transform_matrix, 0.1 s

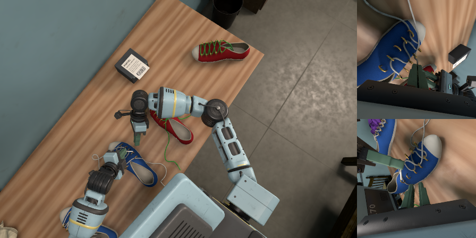R 552 -159 87, -32 67 -67, 66 -35 -66, 12. L 565 -90 108, 17 -57 -80, 60 -59 55, 1. Base. Camera 350 -181 1175, 10 -16 -98, -80 -60 1
right matrix: 0.677 0.663 -0.319 0.552 0.657 -0.349 0.668 -0.159 0.332 -0.662 -0.672 0.087; gripper: 0.012
left matrix: 0.781 0.600 0.175 0.565 0.577 -0.585 -0.570 -0.090 -0.239 0.545 -0.803 0.108; gripper: 0.001
base: 0.000 0.000 0.000

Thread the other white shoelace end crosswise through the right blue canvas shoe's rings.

right matrix: 0.579 0.773 -0.259 0.565 0.687 -0.292 0.666 -0.151 0.439 -0.563 -0.700 0.084
left matrix: 0.780 0.600 0.174 0.566 0.577 -0.584 -0.572 -0.088 -0.241 0.547 -0.802 0.109; gripper: 0.000
